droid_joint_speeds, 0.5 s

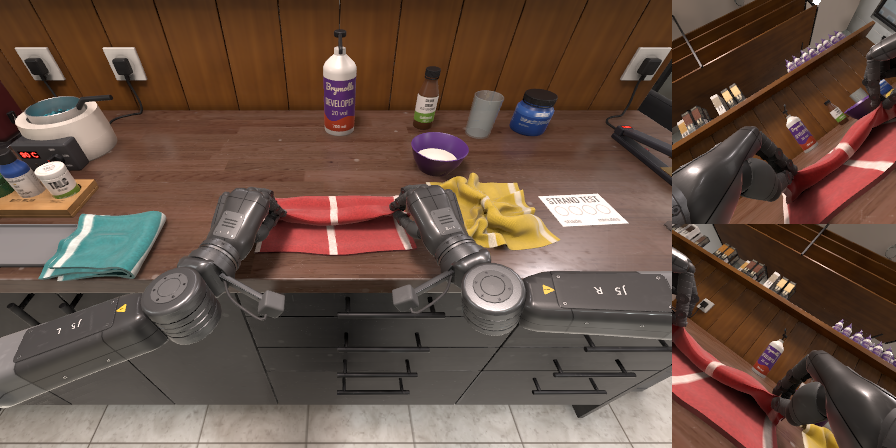R joints 88 51 -108 125 -27 -61 109, 543 -112 961, 77 24 -60, 57 17 80, 0, tips 18 37 125, 23 51 126, 7 48 125, -11 43 56, -22 42 51. L joints 52 49 -66 127 -23 -53 81, 534 103 963, 77 -24 -60, -57 18 -80, 0, tips 16 -44 123, 26 -46 124, 6 -46 124, -10 -43 56, -22 -42 51. Torso joints 241. Base. Head 0 39. Camera 121 0 1333, 72 0 -70, 0 -100 0

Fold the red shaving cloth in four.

[-0.03, 0.01, -0.02, 0.02, -0.07, -0.04, 0.02, 1.00, 0.000, 0.000, 0.000, 0.000, 0.000, 0.000, 0.000, 0.000, 0.000, 0.000, 0.000, 0.000, 0.000, 0.000, 0.000, -0.06, 0.01, 0.00, 0.02, -0.11, 0.00, 0.05, 1.00, 0.000, 0.000, 0.000, 0.000, 0.000, 0.000, 0.000, 0.000, 0.000, 0.000, 0.000, 0.000, 0.000, 0.000, 0.000, -0.003, 0.000, 0.000, 0.000, 0.00, 0.00]
